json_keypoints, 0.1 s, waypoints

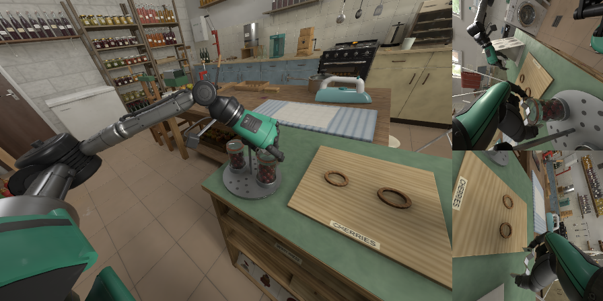R 539 -219 119, 35 -36 -87, 71 70 0, 40, tips 16 9 124, 15 84 125, 6 45 63, -10 43 56, -22 41 51. L 507 163 121, 48 -7 -87, 15 99 0, 40, tips 11 -9 124, 16 -84 125, 6 -45 63, -10 -43 56, -22 -42 50. Base. Camera 191 51 382, 64 50 -58, 53 -84 -14
{"right": {"points": [497.4, -176.5, 223.0, 518.2, -240.2, 119.0, 560.8, -198.1, 119.0], "thumb": [15.7, 9.3, 124.4], "index": [15.3, 83.9, 125.5], "middle": [6.1, 44.7, 63.1], "ring": [-10.1, 43.1, 55.8], "little": [-21.8, 41.5, 50.9]}, "left": {"points": [448.9, 172.0, 225.6, 511.6, 192.8, 121.0, 502.5, 133.3, 121.0], "thumb": [11.2, -9.0, 124.0], "index": [16.1, -84.0, 125.4], "middle": [6.3, -44.6, 62.5], "ring": [-10.0, -43.2, 55.8], "little": [-21.9, -42.2, 50.5]}, "base": [0.0, 0.0, 0.000]}

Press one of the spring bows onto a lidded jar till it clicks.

{"right": {"points": [496.6, -176.4, 221.8, 522.9, -235.4, 118.1, 555.6, -203.2, 118.2], "thumb": [19.2, 50.4, 114.3], "index": [19.4, 42.9, 114.5], "middle": [6.1, 44.8, 63.1], "ring": [-10.2, 43.4, 55.6], "little": [-21.0, 40.6, 51.7]}, "left": {"points": [447.5, 172.0, 221.1, 509.2, 185.9, 116.6, 502.8, 141.2, 116.6], "thumb": [12.2, -27.8, 122.0], "index": [16.8, -65.3, 123.5], "ring": [-10.1, -43.4, 55.7], "little": [-20.8, -41.2, 51.3]}, "base": [0.3, -0.2, 0.000]}
